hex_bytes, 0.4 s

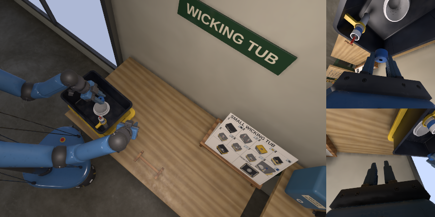R -93 932 316, 16 79 60, -96 0 26, 22. L -279 976 473, 46 89 -3, 7 0 100, 33. Base. Camera 2045, 6 91 40, 100 -6 0

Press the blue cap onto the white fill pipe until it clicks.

800800800800800800C4D7E144C7F58A67BD940CE4800800800
